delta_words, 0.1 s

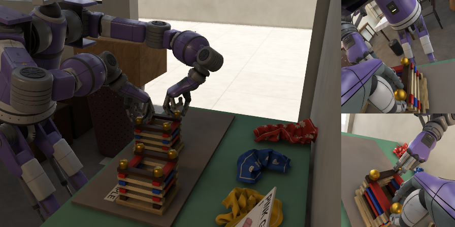R -106 493 1101, -1 100 -1, 99 1 13, 23, tips 15 29 124, 25 66 125, 6 67 125, -10 42 56. L 27 493 1158, 0 100 1, 99 0 13, 24, tips 15 -28 124, 24 -67 125, 6 -66 125, -10 -43 56. Base. Camera 634, 0 39 92, 100 -1 0

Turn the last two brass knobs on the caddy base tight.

R up 1 near 1 tipaway 1 ccw 26 close 2t500502500i500499500m500499500r500499501 L left 1 up 1 away 1 tipnear 1 ccw 26 open 3t500502500i500499500m500499500r500501500 B500500500
